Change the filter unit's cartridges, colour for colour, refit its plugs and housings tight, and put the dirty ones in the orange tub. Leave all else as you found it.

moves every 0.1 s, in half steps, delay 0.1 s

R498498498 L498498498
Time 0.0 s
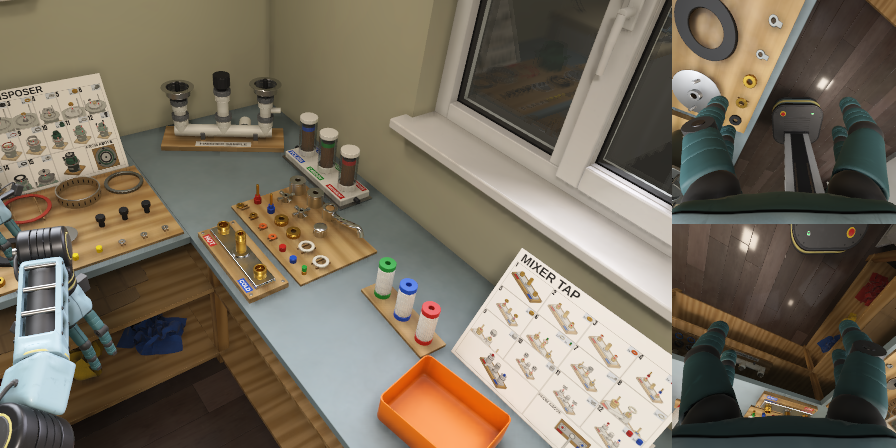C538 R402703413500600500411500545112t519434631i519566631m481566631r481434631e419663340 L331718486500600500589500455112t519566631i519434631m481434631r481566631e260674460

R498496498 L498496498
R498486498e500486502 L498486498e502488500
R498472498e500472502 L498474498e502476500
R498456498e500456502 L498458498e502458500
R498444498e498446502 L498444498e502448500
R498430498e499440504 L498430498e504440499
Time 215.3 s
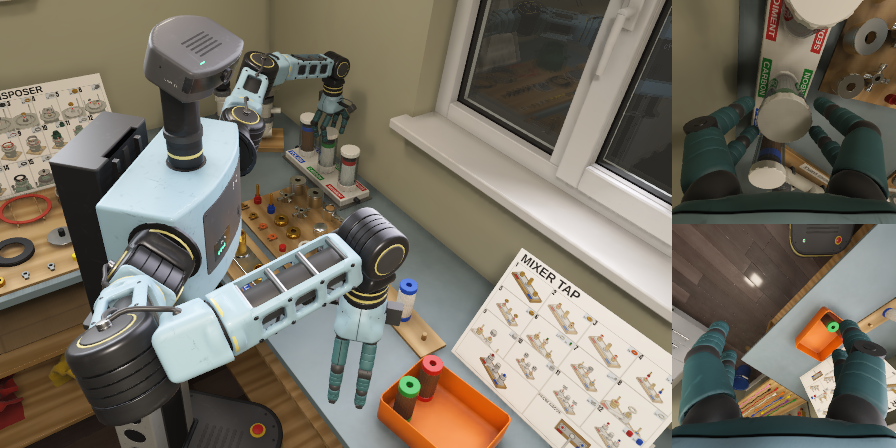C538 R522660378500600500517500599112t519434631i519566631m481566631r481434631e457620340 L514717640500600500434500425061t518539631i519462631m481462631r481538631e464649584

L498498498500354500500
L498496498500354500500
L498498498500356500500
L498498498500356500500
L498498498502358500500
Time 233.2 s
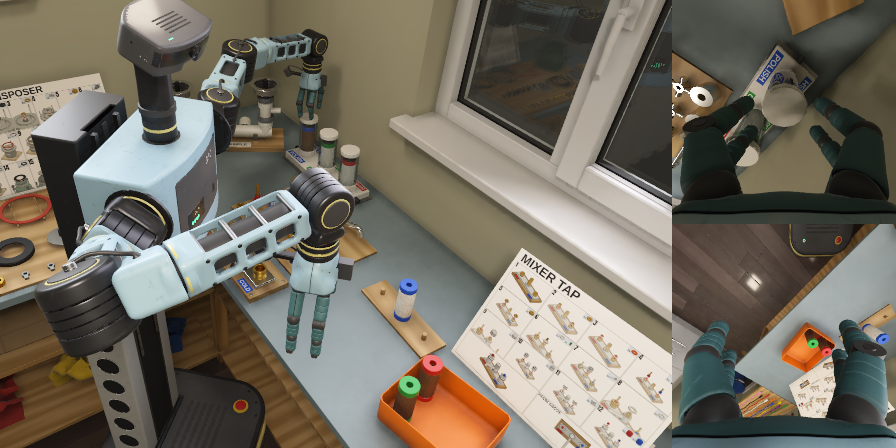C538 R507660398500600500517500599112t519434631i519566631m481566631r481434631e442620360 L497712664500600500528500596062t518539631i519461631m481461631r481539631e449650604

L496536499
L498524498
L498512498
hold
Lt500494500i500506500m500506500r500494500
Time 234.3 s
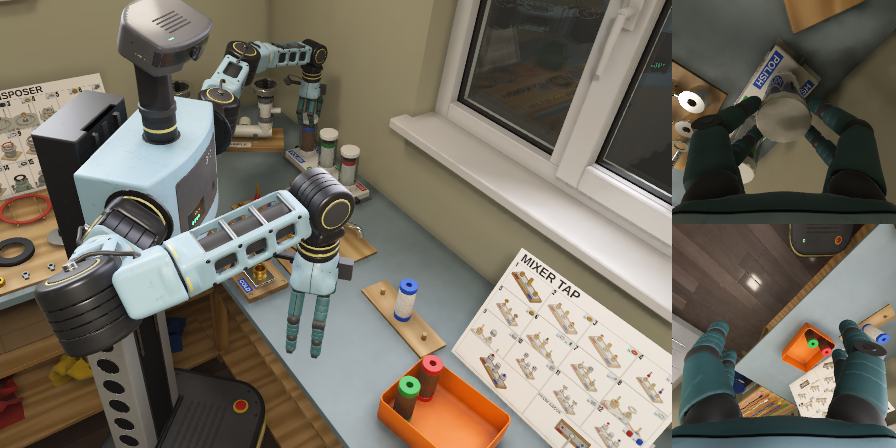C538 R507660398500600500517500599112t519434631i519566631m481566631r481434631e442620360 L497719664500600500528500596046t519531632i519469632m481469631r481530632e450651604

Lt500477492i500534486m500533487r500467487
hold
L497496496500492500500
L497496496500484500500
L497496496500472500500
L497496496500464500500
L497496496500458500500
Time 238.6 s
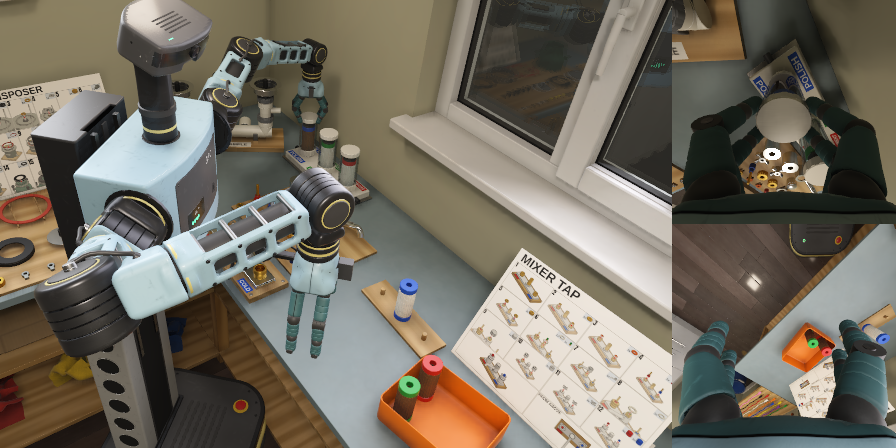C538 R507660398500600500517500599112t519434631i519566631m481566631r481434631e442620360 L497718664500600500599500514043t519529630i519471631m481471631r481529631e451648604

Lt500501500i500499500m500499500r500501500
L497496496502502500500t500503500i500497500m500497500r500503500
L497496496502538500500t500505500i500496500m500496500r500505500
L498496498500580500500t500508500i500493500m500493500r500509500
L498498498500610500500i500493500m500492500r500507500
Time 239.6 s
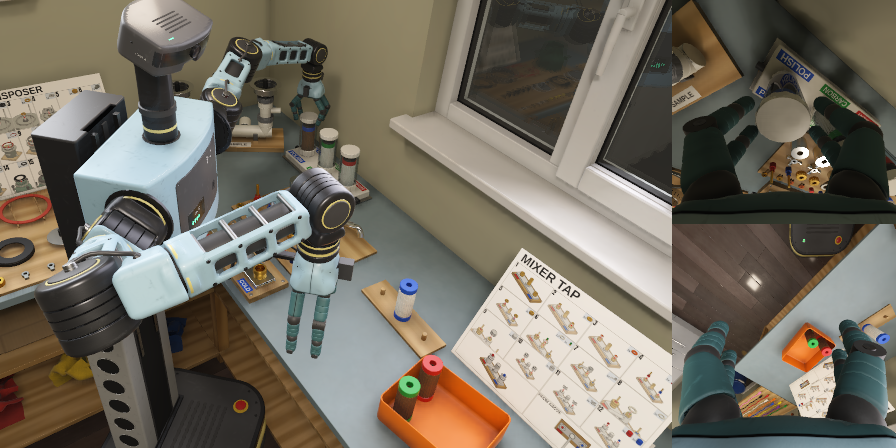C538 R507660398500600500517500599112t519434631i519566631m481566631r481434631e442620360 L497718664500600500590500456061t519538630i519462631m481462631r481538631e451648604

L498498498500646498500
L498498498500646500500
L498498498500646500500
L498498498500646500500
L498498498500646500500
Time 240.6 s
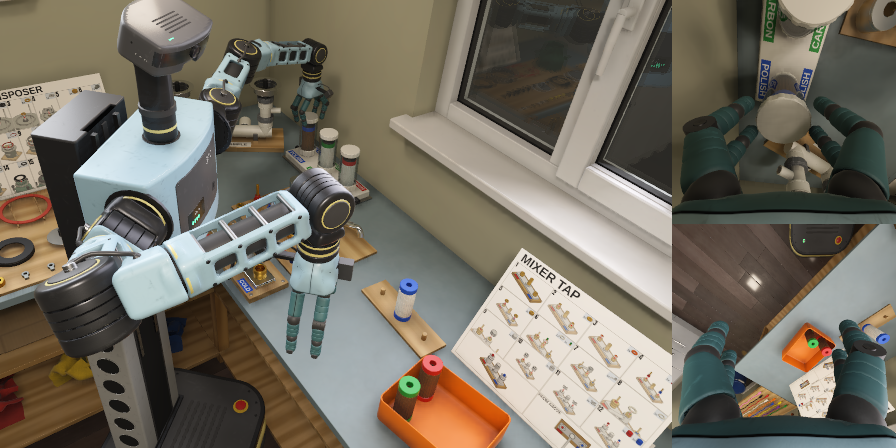C538 R507660398500600500517500599112t519434631i519566631m481566631r481434631e442620360 L497718664500600500424500436061t519538630i519462631m481462631r481538631e450649604

L498498498500646500500
L498498498500646500500
L498498498500646500500
L498498498500646500500
L498498498500642500500
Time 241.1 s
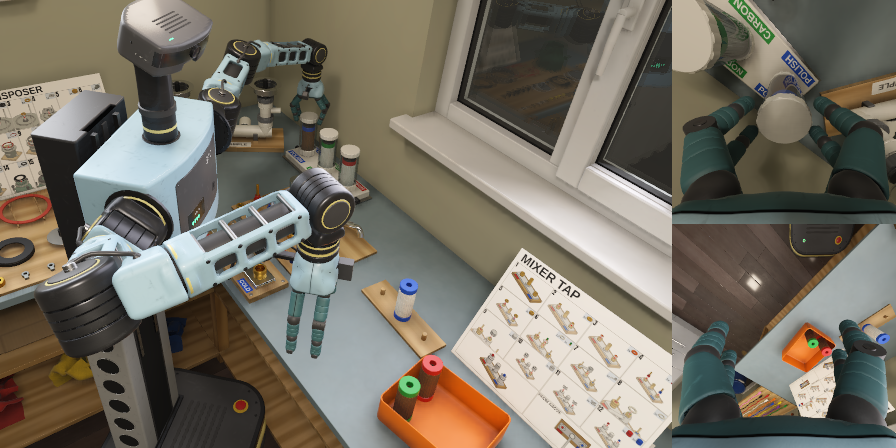C538 R507660398500600500517500599112t519434631i519566631m481566631r481434631e442620360 L497718664500600500402500519061t519538630i519462631m481462631r481538631e450650604

L498498498500628500500
L498498498500608500500t500494500i500506500m500506500r500494500
L498498498500572500500t500488500i500512500m500512500r500488500
Lt500488500i500512500m500512500r500488500
Li500508500m500508500r500493500
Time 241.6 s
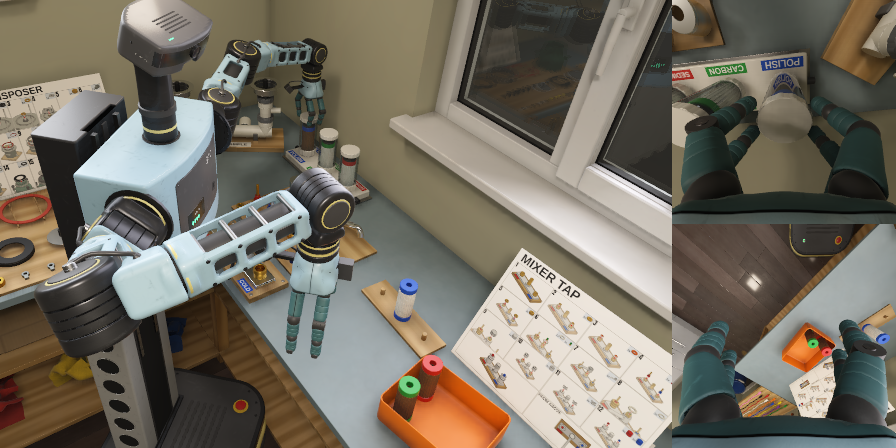C538 R507660398500600500517500599112t519434631i519566631m481566631r481434631e442620360 L497718664500600500456500590051t519533631i519466631m481466631r481534631e451650604

Lt499494499i500511498m500512498r500488498
Lt499485496i500524492m500526492r500474492
L500498498t499478492i500534486m500535486r500464485
Li500533487r500465486
Lt500479493
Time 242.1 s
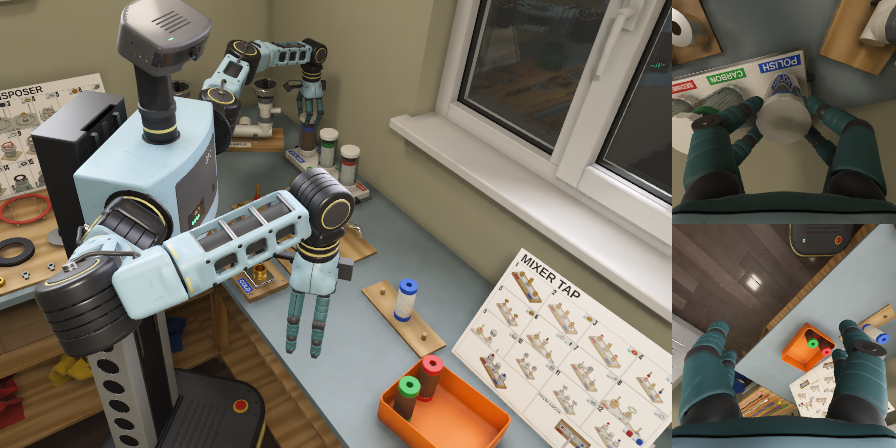C538 R507660398500600500517500599112t519434631i519566631m481566631r481434631e442620360 L497718664500600500462500592042t519529630i519471631m481470631r481530631e451650604

L500496498500496498500
L500496498502482500500
L500496498502462500500
L500496498500428500500
L500496498500394500500
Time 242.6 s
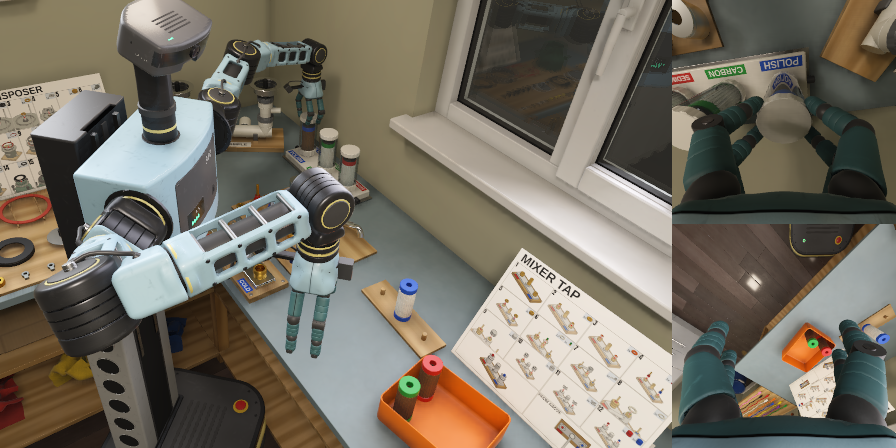C538 R506660398500600500517500599112t519434631i519566631m481566631r481434631e442620360 L497718664500600500451500587041t519528630i519471631m481471631r481529631e450650604

L500496498500370500500
L500496498500358500500
L500496498500354500500
L498496498500352500500
L498496498500352500500
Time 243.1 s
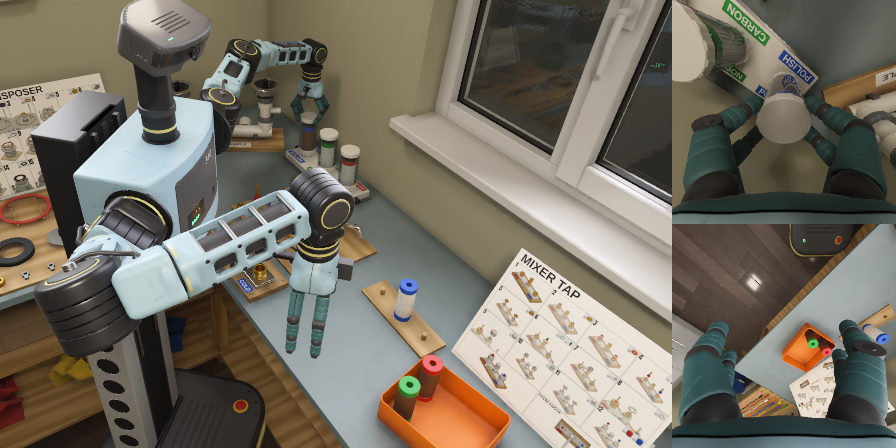C538 R507660398500600500517500599112t519434631i519566631m481566631r481434631e442620360 L497718664500600500402500519041t519528630i519472631m481471631r481529631e451649604

L498496498500352500500
L498496498500352500500e498506502
L498496498500354500500
L497496496500354500500
L497496496500354500500
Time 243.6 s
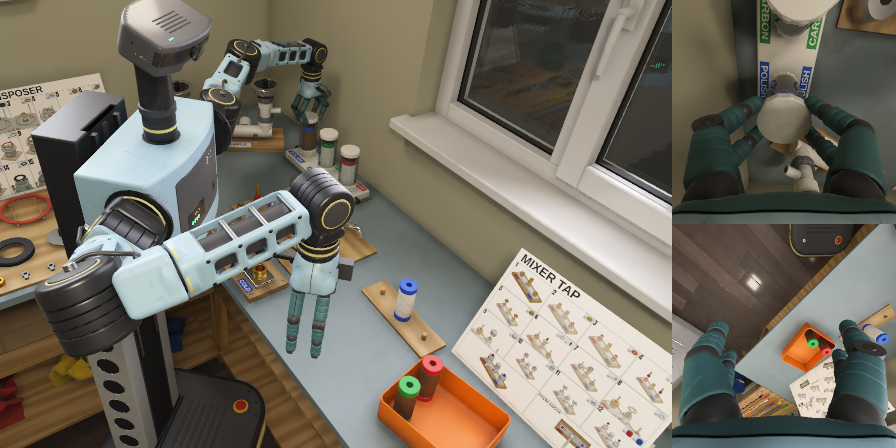C538 R507660398500600500517500599112t519434631i519566631m481566631r481434631e442620360 L497718664500600500431500428041t519528630i519472631m481471631r481529631e451650604

L497496496500354500500
L497496496500352500500
L497494496500352500500
L497494496500352500500
L497496496500354500500
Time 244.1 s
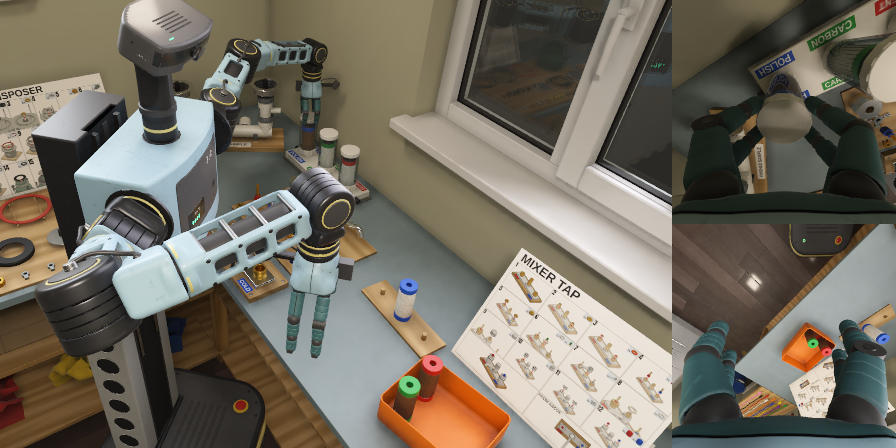C538 R507660398500600500517500599112t519434631i519566631m481566631r481434631e441620360 L497718664500600500524500403041t519528630i519471631m481470631r481529631e450649604

L497496496500354498500
L497496496500354498500
L497494496500354498500
L499494496500354500500
L499496496500356500500
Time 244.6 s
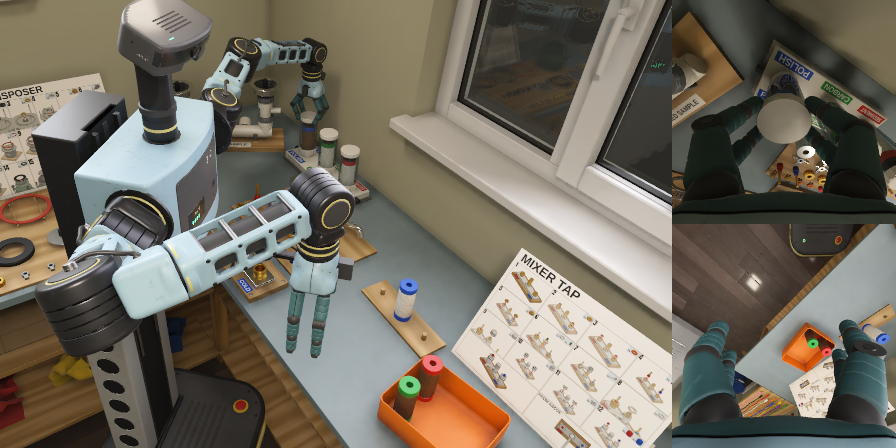C538 R507660398500600500517500599112t519434631i519566631m481566631r481434631e441620360 L497718664500600500594500467041t519528630i519471631m481471631r481529631e450648604

L499496496500370500500
L499496496500390498500t499485496i500525492m500526492r500474491
L499496496500424498500t500495499i500509498m500509498r500491498
L499496496500460500500t500501500i500499500m500499500r500501500
L499496496500502500500t500503500i500497500m500497500r500503500
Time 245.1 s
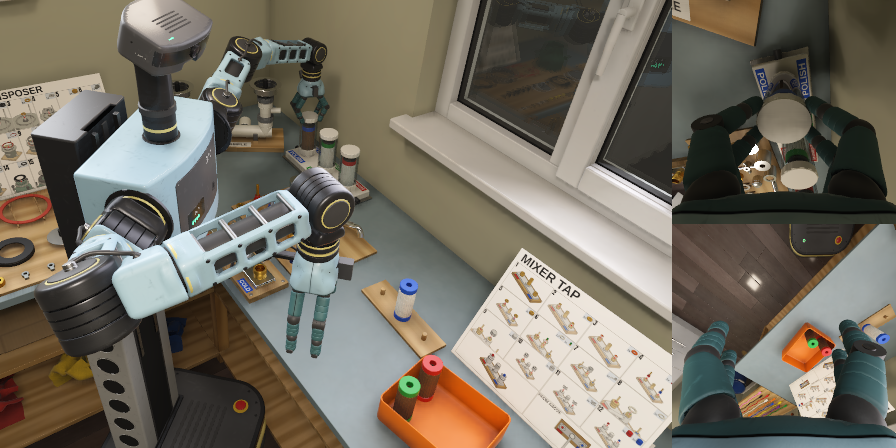C538 R507660398500600500517500599112t519434631i519566631m481566631r481434631e442620360 L497718664500600500592500538042t519529630i519471631m481470631r481530631e451648604

L499496496500540500500t500504500i500495500m500495500r500505500
L499496496500580500500t499508500i500492500m500493500r500507500
L498496498500612500500t499508501i500492500
L498498498500634500500t499505501i500495500m500496500
L496500501500642498500i500498500m500499500r500501500
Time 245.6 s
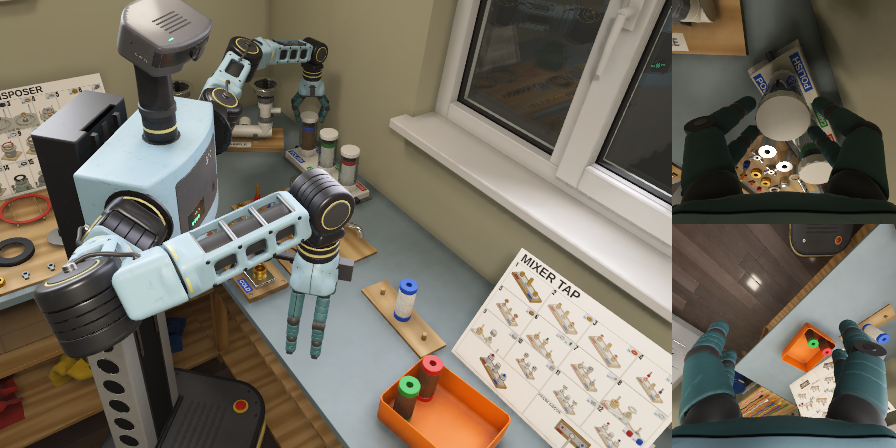C538 R507660398500600500517500599112t519434631i519566631m481566631r481434631e441620360 L497717664500600500600500503060t519538631i519462631m481462631r481537631e451648604

L498500498500646498500t500499500
L498498498500646498500i500501500
L498496498502648500500
L498496498502648500500
L498498498502648500500e494506501
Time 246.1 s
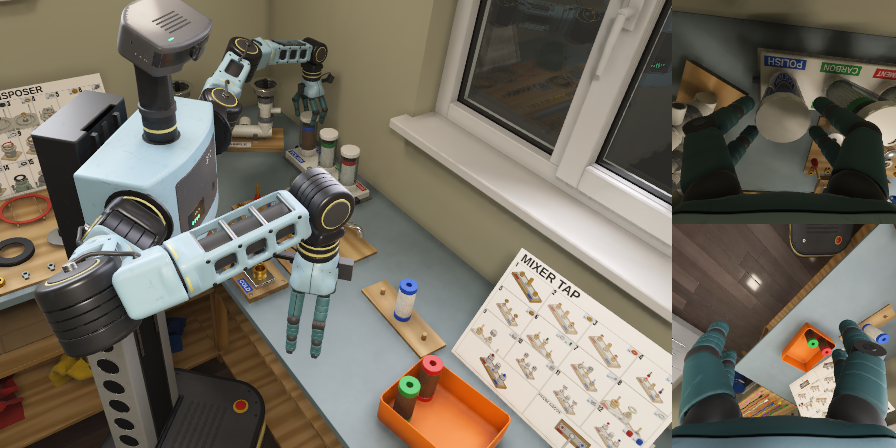C538 R507660398500600500517500599112t519434631i519566631m481566631r481434631e442620360 L497717664500600500557500418061t519538631i519462631m481462631r481538631e451648604

L498498498500646500500
L498498498500646500500
L498498498500646500500
L498498498500648500500
L498498498500648500500
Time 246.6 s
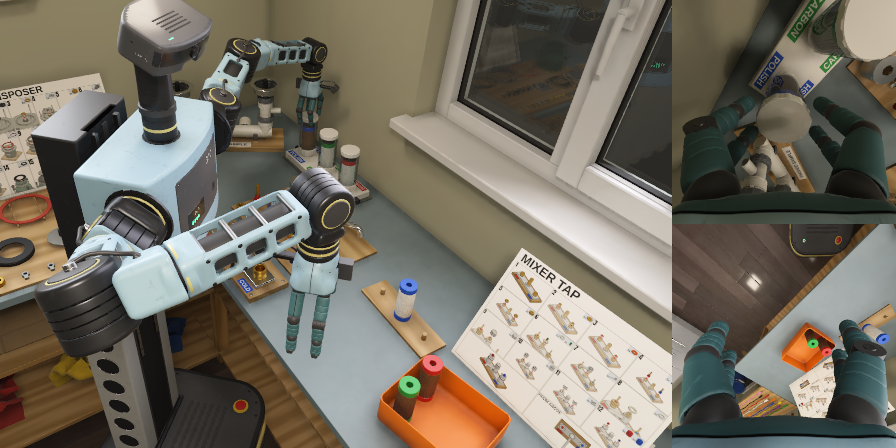C538 R507660398500600500517500599112t519434631i519566631m481566631r481434631e442620360 L497717664500600500462500407060t519538631i519462631m481462631r481538631e450649604

L498498498500648500500
L498498498500646500500
L498498498500646500500
L498498498500646500500
L498498498500648500500
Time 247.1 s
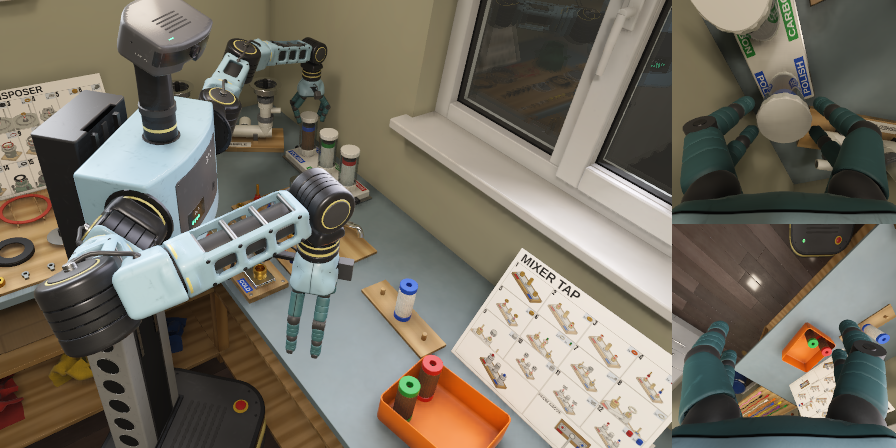C538 R507660398500600500517500599112t519434631i519566631m481566631r481434631e442620360 L497717664500600500404500472060t519538631i519462631m481462631r481538631e450649604

L498498498500648500500
L498498498502648500500
L498498498502644500500
L498498498502630500500
L498498498500608500500t500494500i500506500m500506500r500494500
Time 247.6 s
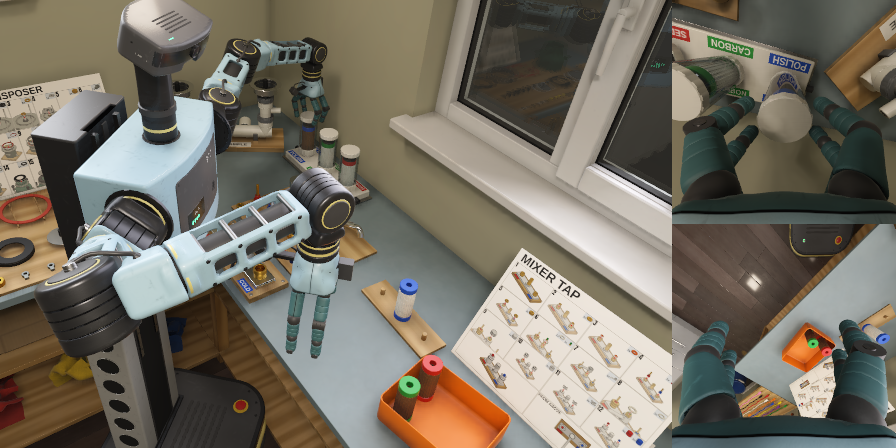C538 R507660398500600500517500599112t519434631i519566631m481566631r481434631e442620360 L497717664500600500431500573060t519538631i519462631m481462631r481538631e450649604

L498498498500570500500t500488500i500512500m500512500r500488500
Lt500488500i500512500m500512500r500488500
Lt500496500i500504500m500504500r500496500
Lt500493498i500511497m500512497r500488497
Lt500484495i500525492m500526492r500474492
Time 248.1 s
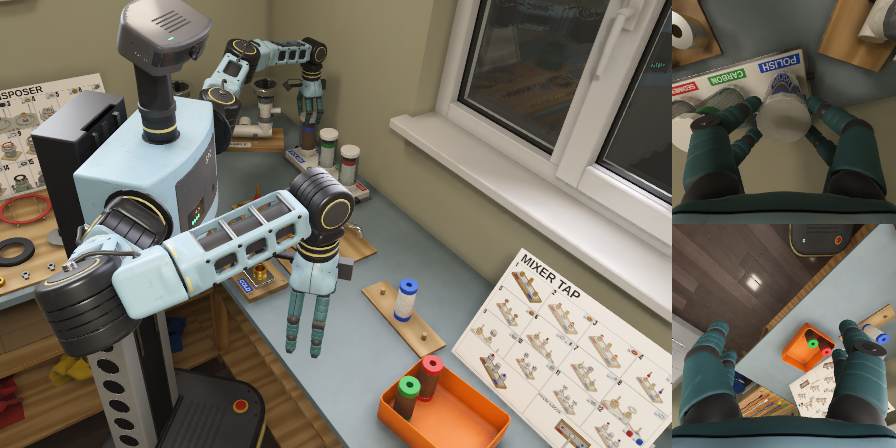C538 R507660398500600500517500599112t519434631i519566631m481566631r481434631e442620360 L497717664500600500464500593046t519531631i519469631m481469631r481531631e450649604

Lt500477492i500534486m500535486r500465486
Li500533488m500534487
hold
L500496498500498500500t499480494i500532488
L500496498500484500500
L500496498500464500500
L499496496500428500500e496506501
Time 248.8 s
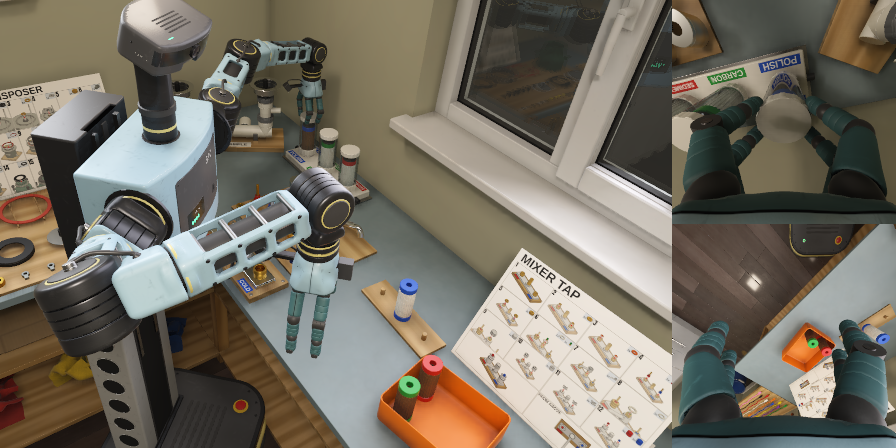C538 R507660398500600500517500599112t519434631i519566631m481566631r481434631e442620360 L497717664500600500461500592042t520529630i519471630m481470631r481530631e450649604

L499496496500394500500
L500496498500368500500
L500496498500356500500
L500496498500354500500
L500496498500354500500
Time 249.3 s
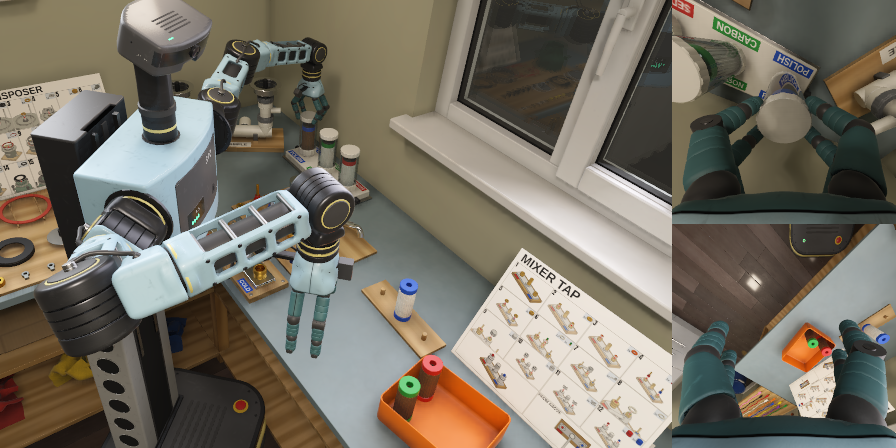C538 R506660398500600500517500599112t519434631i519566631m481566631r481434631e442620360 L497717664500600500413500549042t520529630i519471630m481470631r481530631e450650604

L500496498500352500500
L498496498500352500500
L498496498500352500500
L498496498500352500500
L497496496500352500500
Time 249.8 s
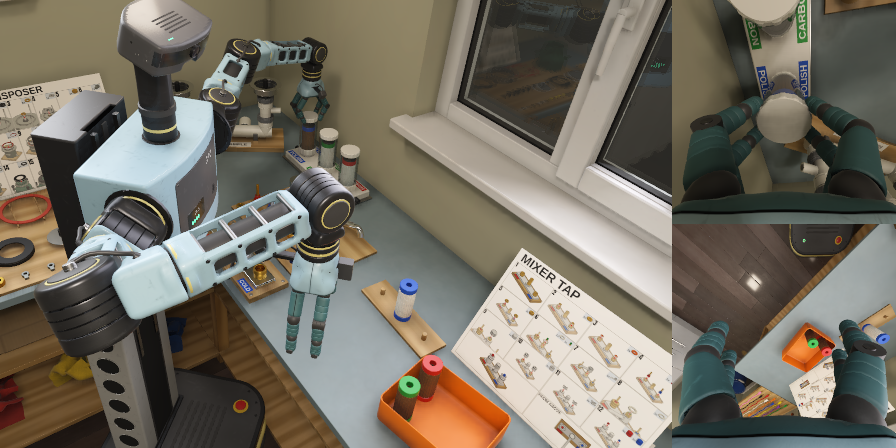C538 R507660398500600500517500599112t519434631i519566631m481566631r481434631e442620360 L497717664500600500412500453042t519529630i519471630m481470631r481530631e450649604

L497496496500352498500
L497496496500352498500
L497496496500352498500
L497496496500354500500
L497496496500354500500
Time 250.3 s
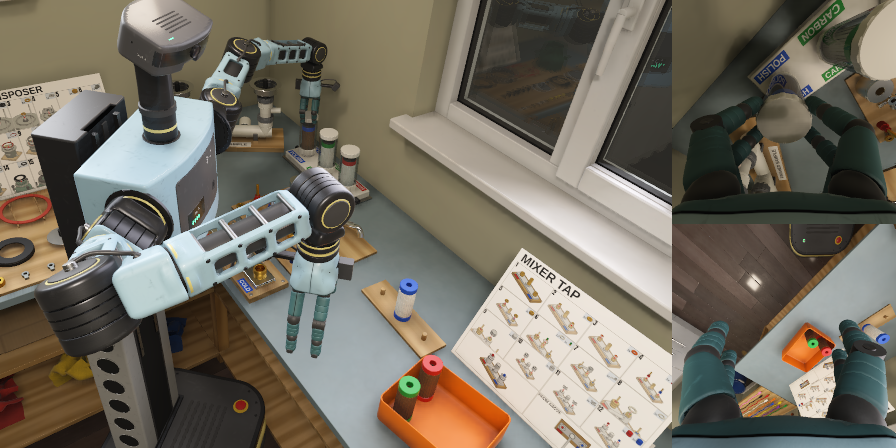C538 R507660398500600500517500599112t519434631i519566631m481566631r481434631e442620360 L497717664500600500502500400042t519529630i519471630m481470631r481529631e450648604

L497496496500354500500
L497496496500352498500
L497496496500352498500e498506502
L497496496500352498500
L499496496500352500500
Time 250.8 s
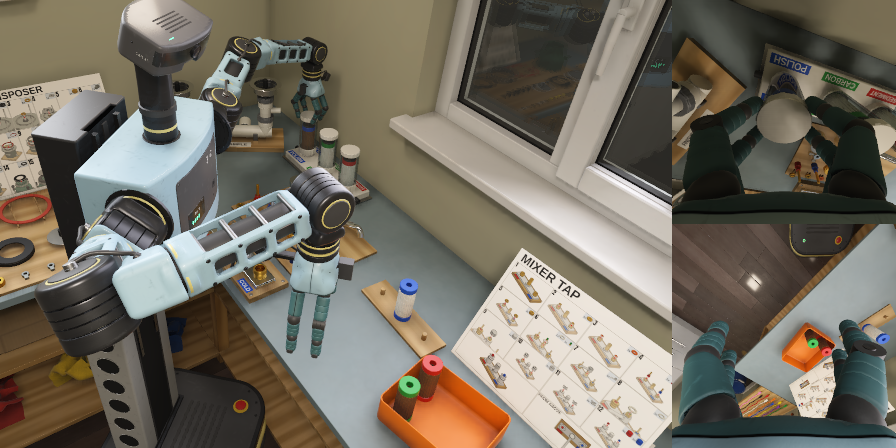C538 R507660398500600500517500599112t519434631i519566631m481566631r481434631e441620360 L497717664500600500585500448042t519529630i519471630m481470631r481529631e450648604

L499496496500356500500
L499496496500370500500
L499496496500390498500t499485496i501525492m501526492r501474492
L499496496500424498500t500495499i500509498m500509498r500491498
L499496496500460498500t500501500i500499500m500499500r500501500
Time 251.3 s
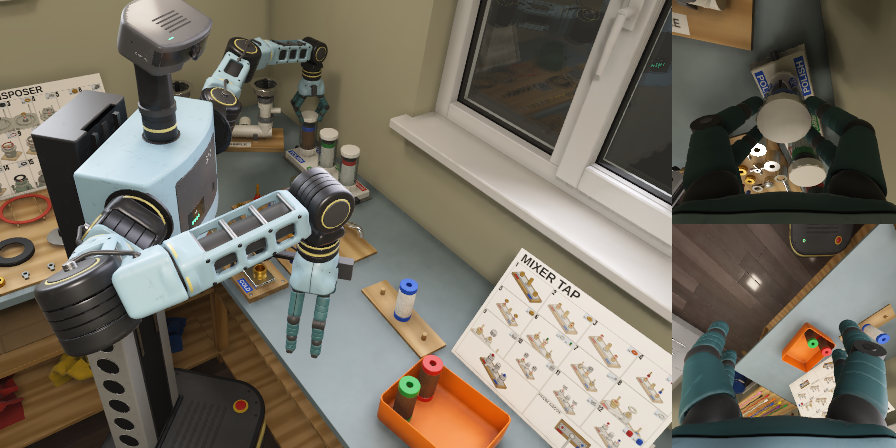C538 R507660398500600500517500599112t519434631i519566631m481566631r481434631e442620360 L497717664500600500594500533042t519529630i519471630m481470631r481530631e451648604

L499496496500502500500t500503500i500497500m500497500r500503500
L497496496500540500500t500505500i500495500m500495500r500505500
L497498496500582500500t499508500i500493500m500493500r500507500
L498498498502614500500i500493500
L498498498502636500500i500496500m500497500
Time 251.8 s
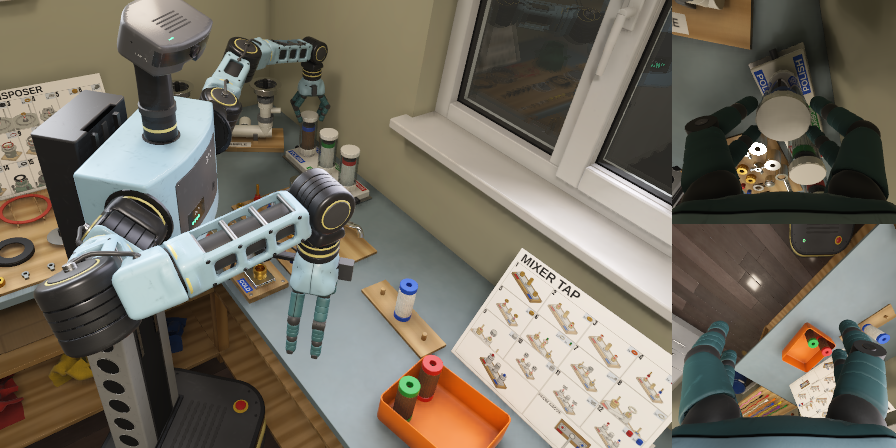C538 R507660398500600500517500599112t519434631i519566631m481566631r481434631e442620360 L497717663500600500598500519056t519536630i519464631m481464631r481536631e451648604

L498498500500644500500t500501500
L496498499500648500500
L498498498500648500500t500500501i500500501
L498498498500650500500
L498498498500650500500
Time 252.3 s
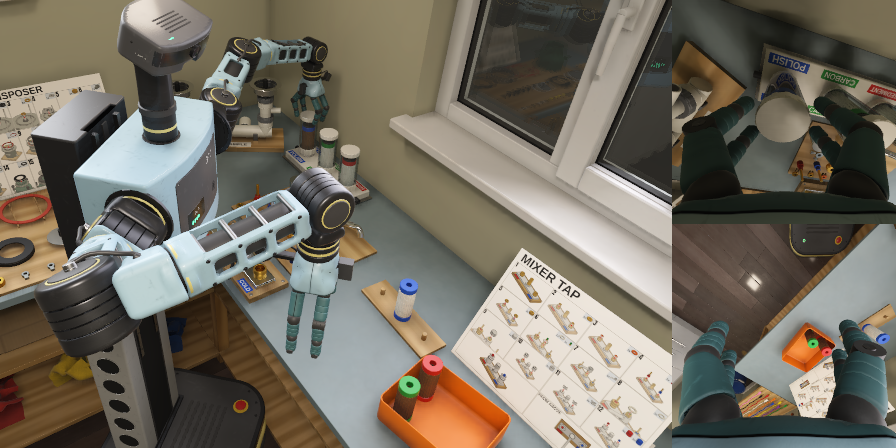C538 R507660398500600500517500599112t519434631i519566631m481566631r481434631e442620360 L497717664500600500577500437061t519538630i519461631m481462631r481538631e451648604

L498498498500650500500i500501500
L498498498500650500500
L498498498500650500500
L498498498500650500500
L498498498500648498500
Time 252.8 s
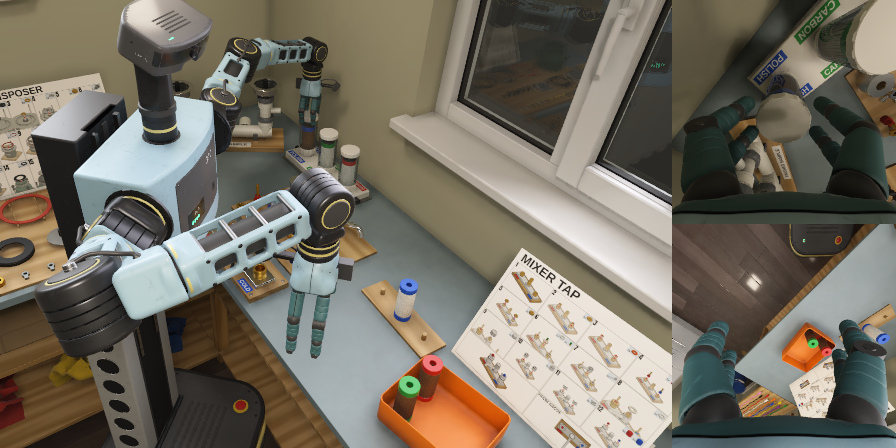C538 R507660398500600500517500599112t519434631i519566631m481566631r481434631e442620360 L497717664500600500487500401061t519538631i519462631m481462631r481538631e451649604

L498498498500648498500
L498498498500648500500
L498498498500650500500
L498498498500650500500
L498498498500650500500e498508500
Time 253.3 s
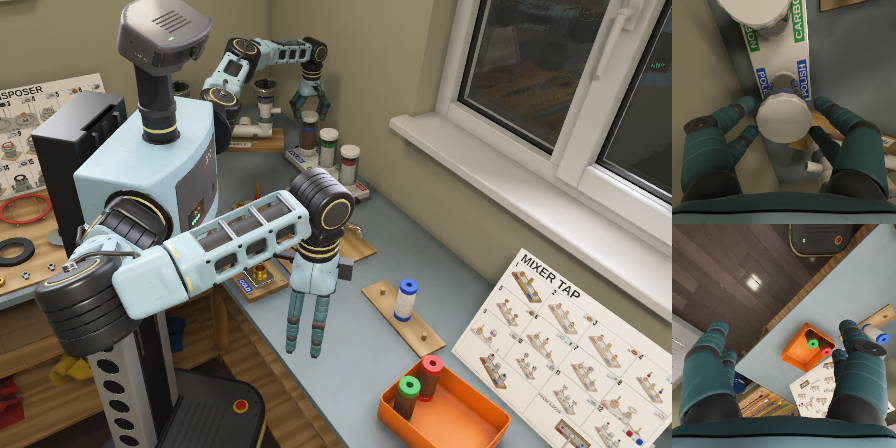C538 R507660398500600500517500599112t519434631i519566631m481566631r481434631e442620360 L497717664500600500405500468061t519538631i519462631m481462631r481538631e450649604

L498498498500650500500
L498498498502650500500
L498498498502650500500
L498498498500646500500
L498498498500632500500
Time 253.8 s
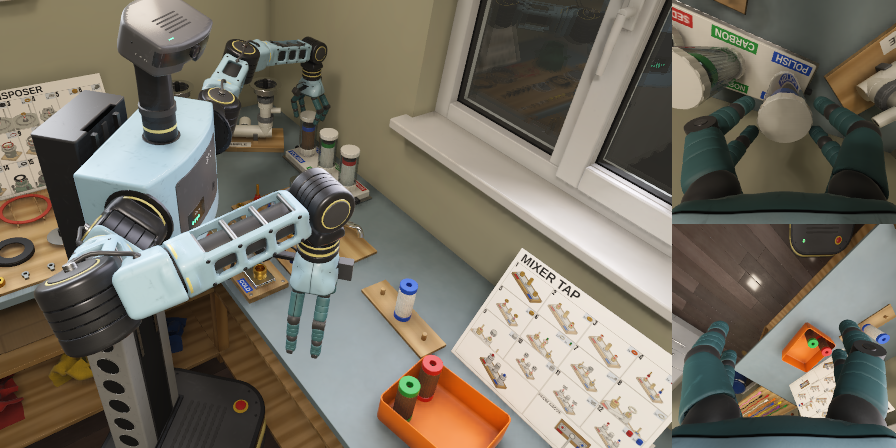C538 R507660398500600500517500599112t519434631i519566631m481566631r481434631e442620360 L497717664500600500423500564061t519538631i519462631m481462631r481538631e450650604

L498498498500610500500t500494500i500506500m500506500r500494500
L498498498500572500500t500488500i500512500m500512500r500488500
Lt500488500i500512500m500512500r500488500
Li500507500m500507500r500492500
Lt500493498i500512497m500511498r500488498
